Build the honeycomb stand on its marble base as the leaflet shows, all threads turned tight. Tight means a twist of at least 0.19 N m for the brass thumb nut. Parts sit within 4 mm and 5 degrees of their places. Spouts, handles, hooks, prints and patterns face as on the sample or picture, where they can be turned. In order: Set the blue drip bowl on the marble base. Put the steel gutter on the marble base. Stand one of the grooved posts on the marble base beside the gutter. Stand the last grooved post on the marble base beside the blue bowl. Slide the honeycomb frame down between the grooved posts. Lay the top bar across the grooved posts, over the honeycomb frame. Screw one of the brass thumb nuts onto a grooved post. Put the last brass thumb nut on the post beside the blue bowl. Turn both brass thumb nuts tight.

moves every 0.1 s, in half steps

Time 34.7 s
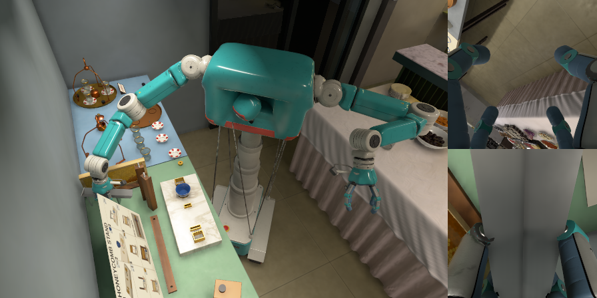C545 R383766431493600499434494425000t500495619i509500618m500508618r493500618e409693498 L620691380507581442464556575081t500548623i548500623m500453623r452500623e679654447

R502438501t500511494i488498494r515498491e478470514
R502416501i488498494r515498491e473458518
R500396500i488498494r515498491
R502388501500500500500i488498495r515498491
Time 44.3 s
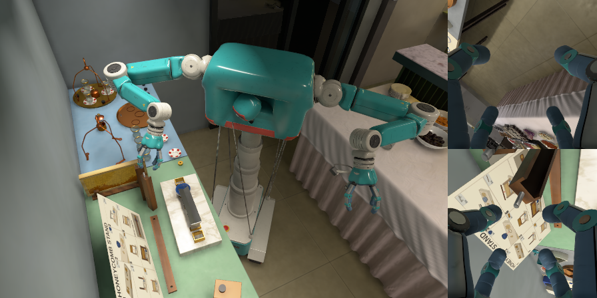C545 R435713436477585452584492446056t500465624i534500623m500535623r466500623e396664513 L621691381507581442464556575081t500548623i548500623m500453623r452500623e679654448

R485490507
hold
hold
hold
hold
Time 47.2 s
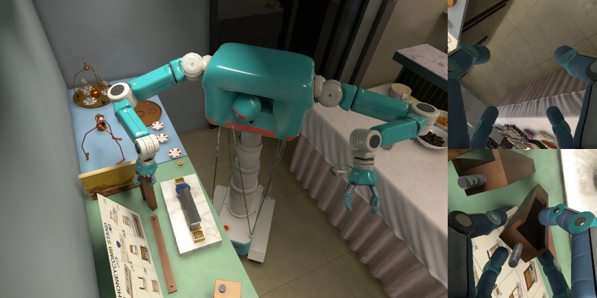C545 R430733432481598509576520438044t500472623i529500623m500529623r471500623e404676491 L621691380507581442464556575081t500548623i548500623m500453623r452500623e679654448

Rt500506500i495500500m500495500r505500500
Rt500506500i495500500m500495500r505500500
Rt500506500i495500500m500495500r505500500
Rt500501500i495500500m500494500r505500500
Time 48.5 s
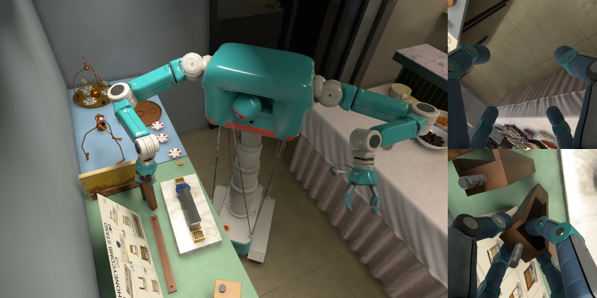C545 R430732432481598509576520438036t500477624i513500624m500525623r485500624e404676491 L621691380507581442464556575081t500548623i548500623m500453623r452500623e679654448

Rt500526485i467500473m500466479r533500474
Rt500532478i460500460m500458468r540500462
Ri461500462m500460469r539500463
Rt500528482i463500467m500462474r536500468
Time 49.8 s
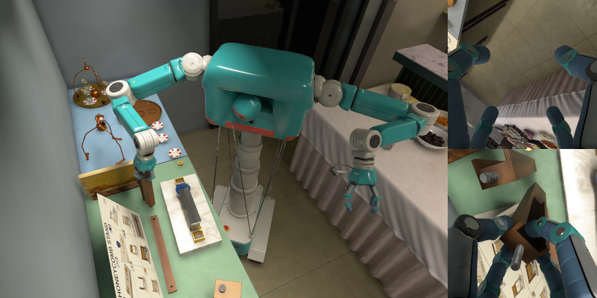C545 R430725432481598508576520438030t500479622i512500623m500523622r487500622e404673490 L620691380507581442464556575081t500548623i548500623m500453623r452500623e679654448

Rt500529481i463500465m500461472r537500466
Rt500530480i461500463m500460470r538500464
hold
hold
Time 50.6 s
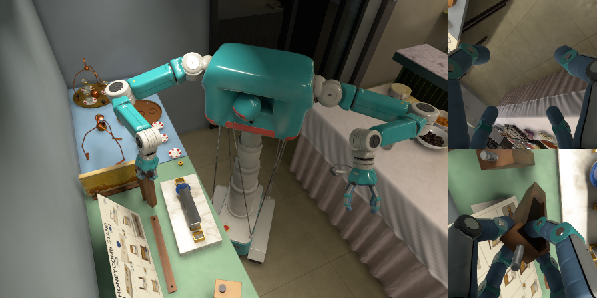C545 R434721428480598507581520445030t500480622i512500622m500523622r487500622e405670486 L620691380507581442464556575081t500548623i548500623m500453623r452500623e679654448

R540452457501470498500e519468452
R545448453498466499500e524464448
R547444450498464499500e528462446
R549444451498464499500e529456447
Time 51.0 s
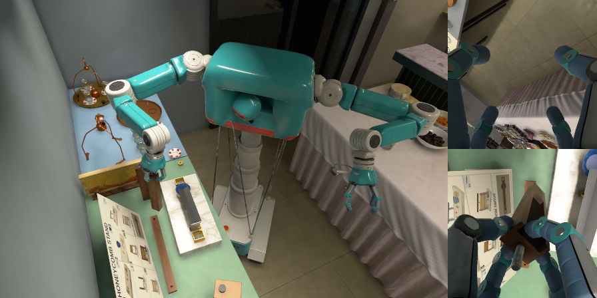C545 R444710418480598502593519468030t500480622i512500622m500523622r487500622e409663476 L620691380507581442464556575081t500548623i548500623m500453623r452500623e679654448

R553448452500462500500e534456448
R555452453498464499500e537466450
R558460455498464499500e541480451
R563468458498464499500e541484455
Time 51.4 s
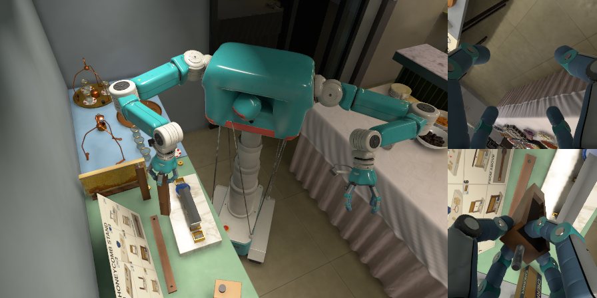C545 R456702407481598496598519494030t500480622i512500622m500523622r487500622e417656465 L620691380507581442464556575081t500548623i548500623m500453623r452500623e679654448

R569472460498464499500
R573478461501464498500
R577482463501464498500
R580488465498464499500
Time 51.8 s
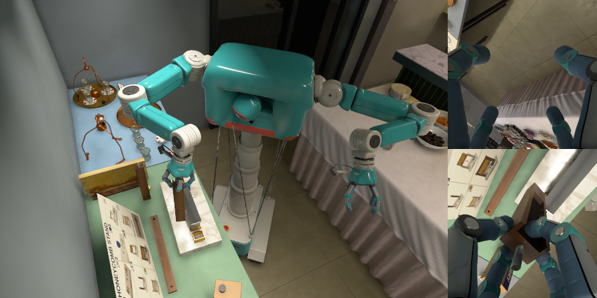C545 R472698399484598492596518520030t500480622i512500622m500523622r487500622e428653455 L621691380507581442464556575081t500548623i548500623m500453623r452500623e679654448

R582494467498464499500
R578502469500466500500
R556526478500474500500
R532552488498484499500
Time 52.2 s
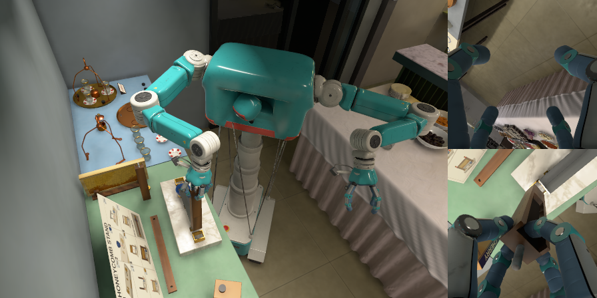C545 R486702393486598488590518541030t500480622i512500622m500523622r487500622e440654448 L621691380507581442464556575081t500548623i548500623m500453623r452500623e679654448

R512564496
R504560501
R502544501
R501530503
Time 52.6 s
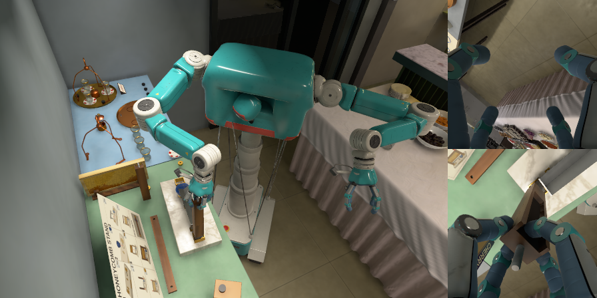C545 R487714392487598487589518542030t500480622i512500622m500523622r487500622e441661448 L621691380507581442464556575081t500548623i548500623m500453623r452500623e679654448

R498514503
R501502503
hold
hold
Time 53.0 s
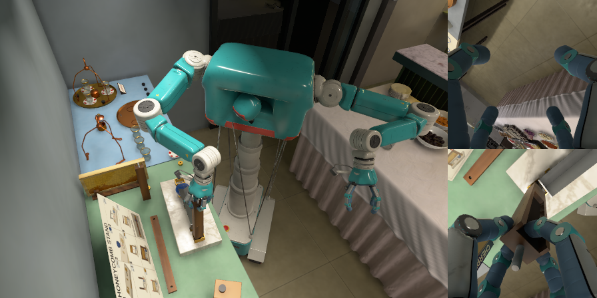C545 R487716392487598488589518542030t500480622i512500622m500523622r487500622e441663448 L621691380507581442464556575081t500548623i548500623m500453623r452500623e679654448

hold
hold
R501494503
hold
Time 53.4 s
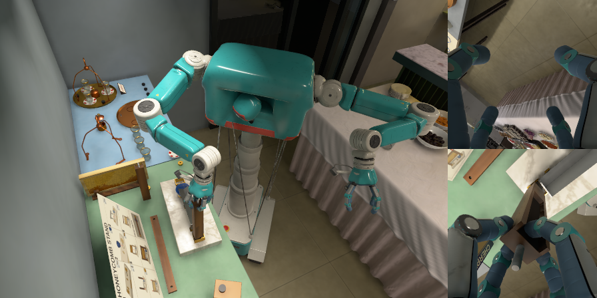C545 R487716392487598487589518542030t500480622i512500622m500523622r487500622e441663448 L621691380507581442464556575081t500548623i548500623m500453623r452500623e679654448

R499494502
hold
hold
hold
R502498501503506499500
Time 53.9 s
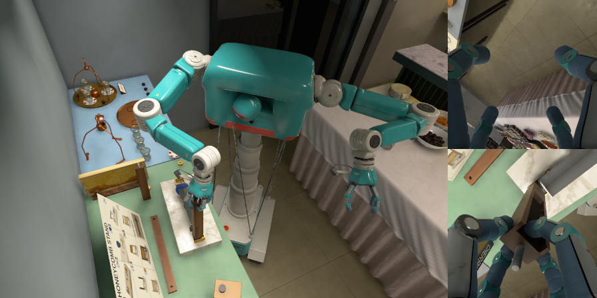C545 R487716392487598487589518542030t500480622i512500622m500523622r487500622e441663448 L621691380507581442464556575081t500548623i548500623m500453623r452500623e679654448

R501500498506510499500
R501502498504508501500
R500504500
R501506503
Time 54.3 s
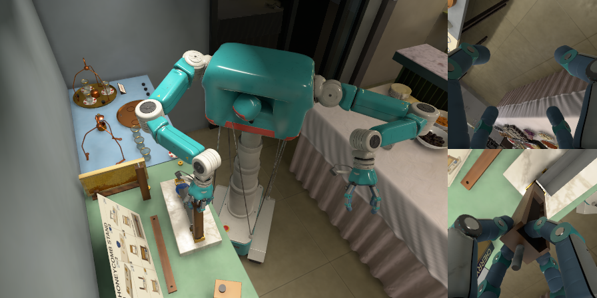C545 R487717392486599491591516538030t500480622i512500622m500523622r487500622e443663448 L621691380507581442464556575081t500548623i548500623m500453623r452500623e679654448

R501506503
R501508503
R501508503
R501506503
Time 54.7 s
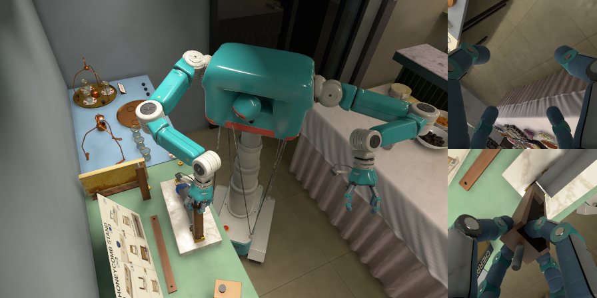C545 R487720392486599491591516538030t500480622i512500622m500523622r487500622e443665448 L621691380507581442464556575081t500548623i548500623m500453623r452500623e679654448

Ri462501463m500460469r538501464
hold
Ri462501463r538501464
Ri462501463r538501464
R500500500i462501463r538501464
R500506500i462501463r538501464
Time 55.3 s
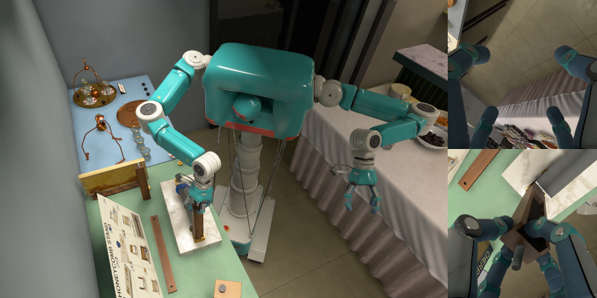C545 R487720392486599491591516538030t500480622i512500622m500523622r487500622e443665448 L621691380507581442464556575081t500548623i548500623m500453623r452500623e679654448

R501512503i462501463r538501464
R501512503i462501463r538501464
R501510503i462501463r538501464
R502508501i462501463r538501464
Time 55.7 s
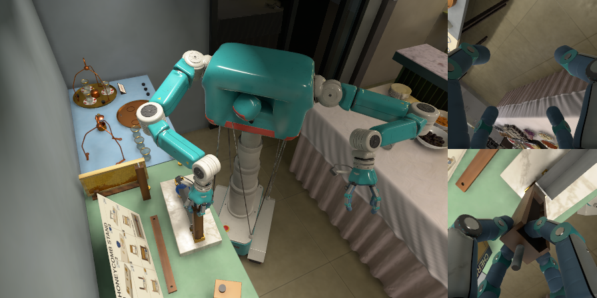C545 R487724392486599491591516538030t500480622i512500622m500523622r487500622e443667448 L621691380507581442464556575081t500548623i548500623m500453623r452500623e679654448

Ri462501463r538501464
Ri462501463r538501464
Ri462501463r538501464
Ri462501463r538501464
R499500502t500523486i468501474m500467479r532501475
Rt500508496i487501493m500487495r513501493
Rt500499500i501500500m500501500r499500500
Rt500498500i502500500m500502500r498500500
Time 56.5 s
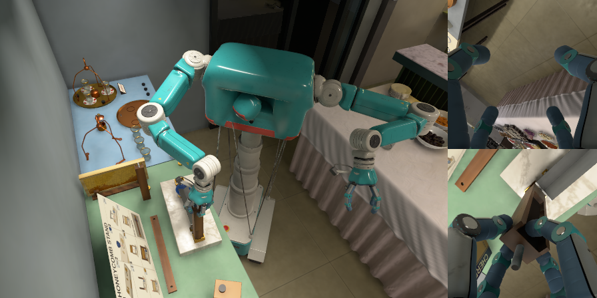C545 R487724392486599491591516538034t500478623i513500623m500525622r485500623e443667448 L621691381507581442464556575081t500548623i548500623m500453623r452500623e679654448

Rt500497500i503500500m500503500r497500500
Rt500497500i503500500m500503500r497500500
Rt500487500i521500499m500513500r481500500
Rt500489501i520500500m500513501
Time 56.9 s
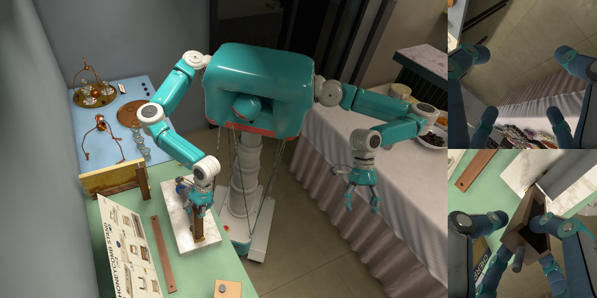C545 R487725392486599491591516538049t500470623i523500623m500532622r476500623e443667448 L621691380507581442464556575081t500548623i548500623m500453623r452500623e679654448

Rt500493500i516500500m500509500
Rm500502500r493500500
Rm500498500
hold
hold
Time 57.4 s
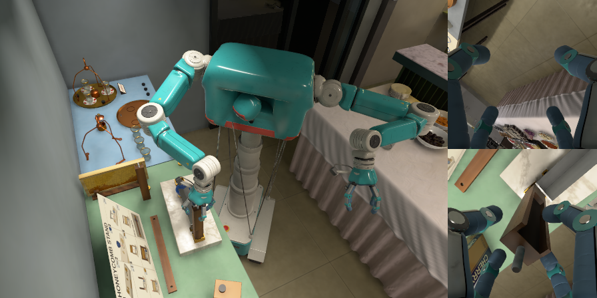C545 R487725392486599491591516538056t500466623i534500623m500536623r466500623e443667448 L621691380507581442464556575081t500548623i548500623m500453623r452500623e679654448

R501482503
R501462503
R498438503
R490426510t500498500i501500500m500501500r499500500
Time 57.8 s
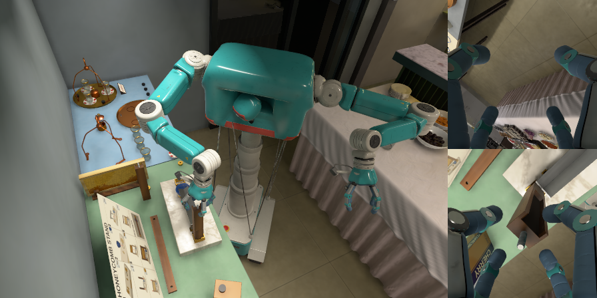C545 R486716392486599491591517538056t500466623i534500623m500535623r466500623e442664448 L621691380507581442464556575081t500548623i548500623m500453623r452500623e679654448

R464440534497500501500e448468522
R437468559494500501500e419480543
R420488573494500501500i501500500r499500500
R416496576494500501500
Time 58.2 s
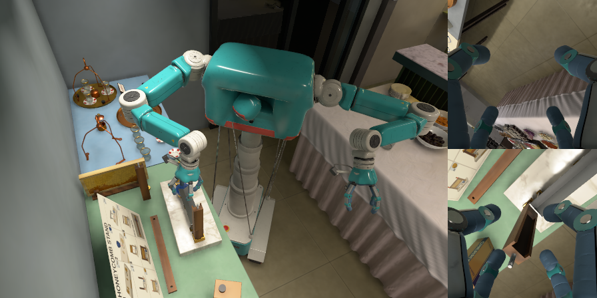C545 R473710404485598487591519537059t500464623i535500623m500536623r465500623e428659456 L620691380507581442464556575081t500548623i548500623m500453623r452500623e679654448

R418502577494500501500
R418502577494500501500
R416500576494502501500
R416500576493502503500
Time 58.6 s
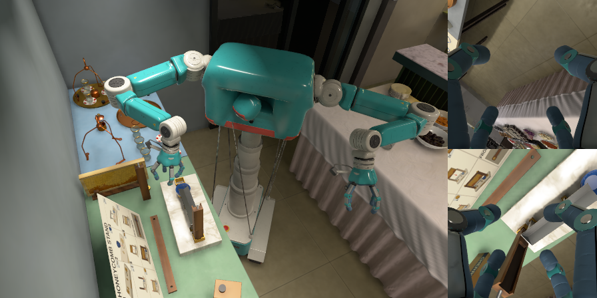C545 R455710420484597482591521535059t500464623i536500623m500536623r465500623e410658474 L620691380507581442464556575081t500548623i548500623m500453623r452500623e679654448

R419502575493500503500
R419500575496500502500
R416500576496500502500
R417500574494500501500
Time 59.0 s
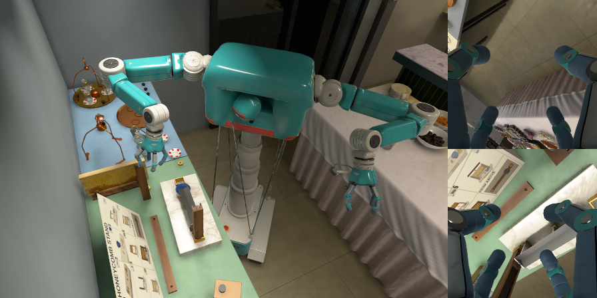C545 R437711436483596478591524534059t500464623i536500623m500536623r465500623e399653498 L620691380507581442464556575081t500548623i548500623m500453623r452500623e679654448

R427500566494500501500
R438500557496500502500
R454500541496500502500
R469498527
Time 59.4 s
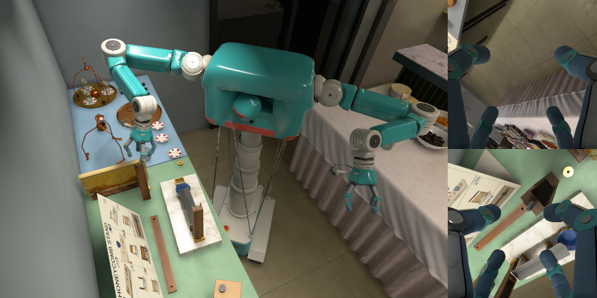C545 R425712447482595474590526534059t500464623i536500623m500536623r465500623e396644518 L621691381507581442464556575081t500548623i548500623m500453623r452500623e679654448

R484498513
hold
R499498502
hold
R502498501
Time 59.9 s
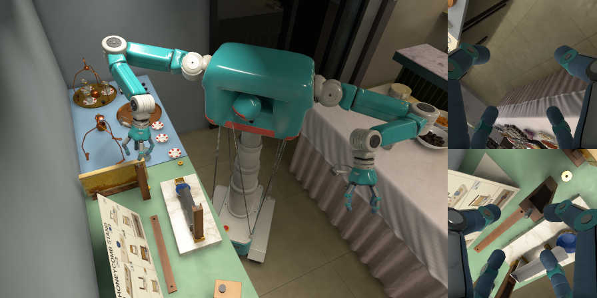C545 R423712448482595475590526534059t500464623i536500623m500536623r465500623e397642521 L621691380507581442464556575081t500548623i548500623m500453623r452500623e679654448

R500510500
R498522496497500501500
R495540494496500502500
R495552494498500503500
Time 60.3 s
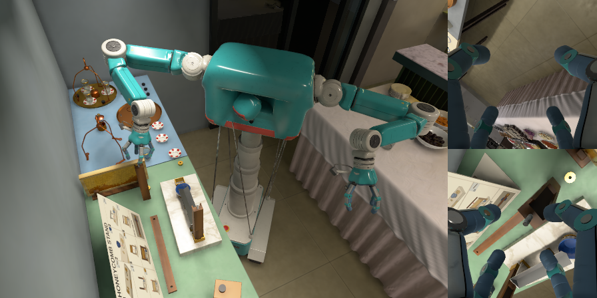C545 R423718447481594473590528533059t500464623i536500623m500536623r465500623e396645520 L621691381507581442464556575081t500548623i548500623m500453623r452500623e679654448

R496556495498500503500
R498552496
R499544502
R499534502
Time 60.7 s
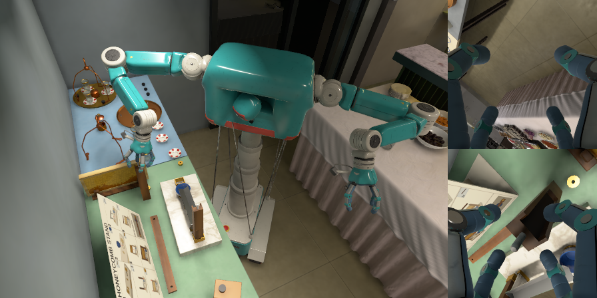C545 R422729446480594472590529533059t500464623i536500623m500536623r465500623e396652517 L621691380507581442464556575081t500548623i548500623m500453623r452500623e679654448

R500528500
R502522501
R501512503
hold
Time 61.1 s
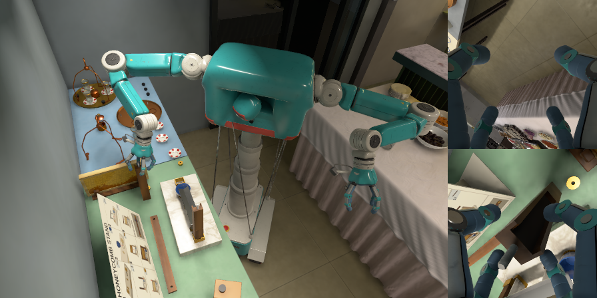C545 R422733446480594472590529533059t500464623i536500623m500536623r465500623e396655517 L621691380507581442464556575081t500548623i548500623m500453623r452500623e679654448

hold
Rt500503500i496500500m500496500r504500500
Rt500504500i495500500
Rt500504500m500496500r504500500
Rt500504500i495500500m500496500r504500500
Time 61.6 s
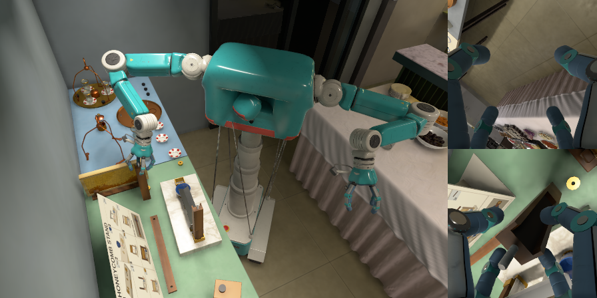C545 R422733446480594472590529533051t500468623i531500623m500532623r468500623e396655517 L621691380507581442464556575081t500548623i548500623m500453623r452500623e679654448

Rt500504500i495500500m500496500r504500500
Rt500504500i495500500m500496500r504500500
Rt500504500i495500500m500496500r504500500
Rt500504500i495500500m500496500r504500500
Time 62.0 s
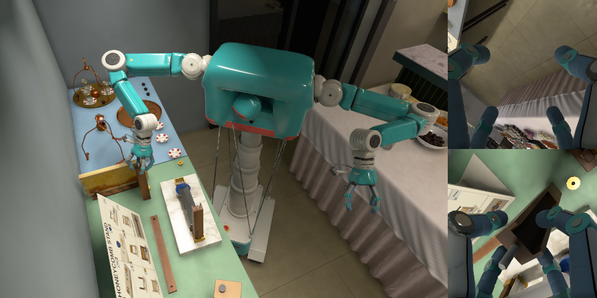C545 R422733446480594472590529533042t500473623i526500623m500528623r473500623e396655517 L621691380507581442464556575081t500548623i548500623m500453623r452500623e679654448

Rt500504500i495500500m500496500r504500500
Rt500504500i495500500m500496500r504500500
Rt500504500i495500500m500496500r504500500
Rt500499500i495500500m500501500r504500500
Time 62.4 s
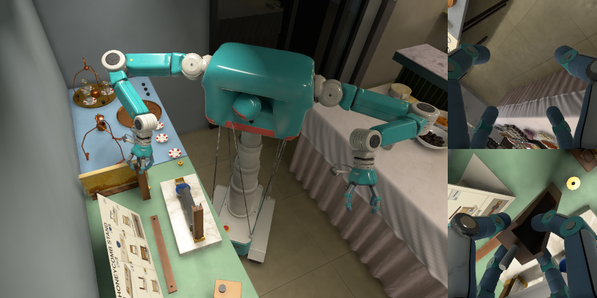C545 R422733446480594472590529533036t500476623i520500623m500525623r477500623e396655517 L621691380507581442464556575081t500548623i548500623m500453623r452500623e679654448

Ri495500500m500501500r504500500
Ri495500500r504500500
Ri495500500r504500500
Ri495500500r504500500
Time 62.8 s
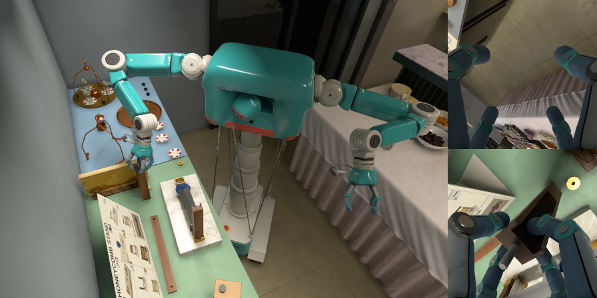C545 R422733446480594472590529533039t500474623i515500623m500526623r481500623e396655517 L621691380507581442464556575081t500548623i548500623m500453623r452500623e679654448

Ri495500500r504500500
Ri494500500r505500500
Ri499500499r505500500
Rt500512495i483500489m500483493r516500491
Rt500523488i468500475m500467481r531500477
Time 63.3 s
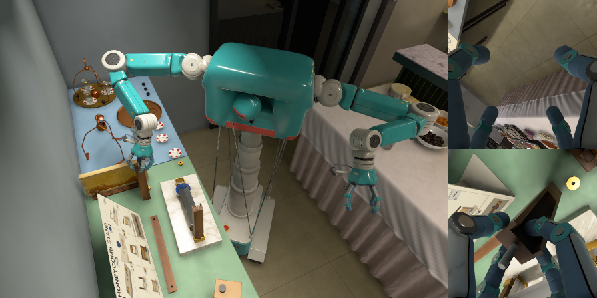C545 R422733446480594472590529533035t500475623i512500623m500524622r484500624e396655517 L621691380507581442464556575081t500548623i548500623m500453623r452500623e679654448

Rt500531481i460500461m500459470r539500463
Rt500524487i466500471m500467479r533500473
Rt500520490i470500477m500472484r529500479
hold
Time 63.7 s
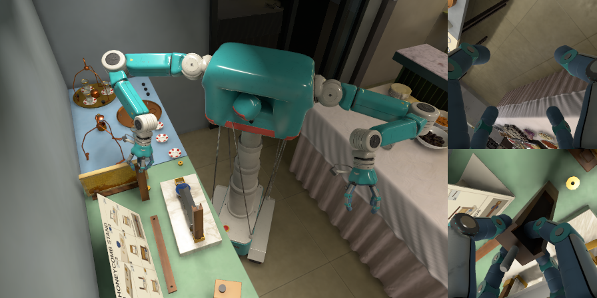C545 R422733446480594473590529533031t500477622i511500622m500522622r486500622e396655517 L621691380507581442464556575081t500548623i548500623m500453623r452500623e679654448

hold
hold
R502482501
R502466501
